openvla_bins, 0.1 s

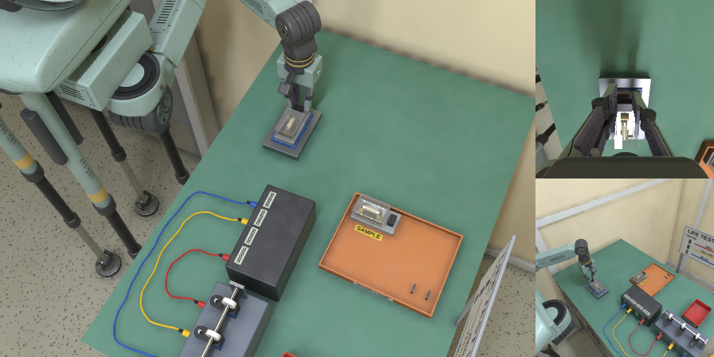R 77 -178 1326, 7 50 86, 89 35 -28, 21. Base. Camera 1118, -7 -51 -86

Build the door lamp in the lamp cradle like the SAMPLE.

128 129 129 128 128 128 32 128 128 128
